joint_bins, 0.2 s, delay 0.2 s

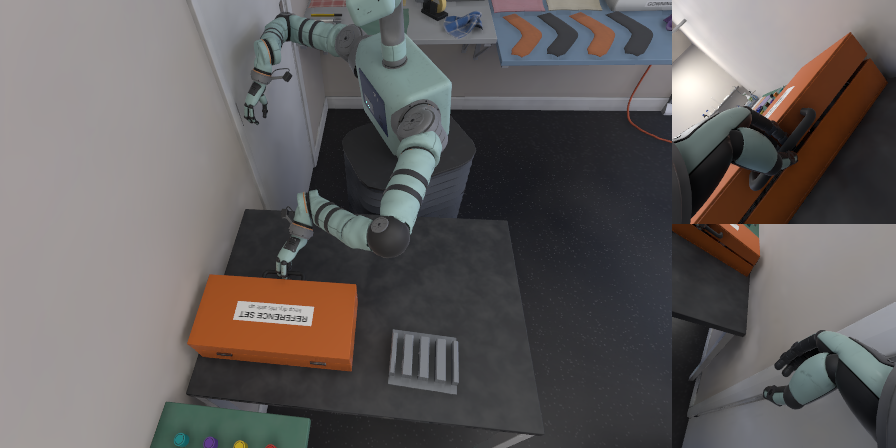R joints 60 75 -35 134 98 -90 71, 426 -179 222, 0 -1 -100, 88 47 0, 24, tips 13 21 105, 18 57 105, 4 58 105. L joints 71 69 -84 121 65 -122 165, 502 330 87, 27 25 -93, -64 -67 -37, 0, tips 13 -35 103, 18 -49 105, 3 -42 104. Torso joints 244. Base. Camera 475 886 1010, -14 -58 -80, -94 33 -8

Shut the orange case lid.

129 128 128 128 129 128 128 77 128 128 128 128 128 128 128 128 128 129 128 126 128 128 127 131 0 128 128 128 128 128 128 129 129 128 127 128 128 128
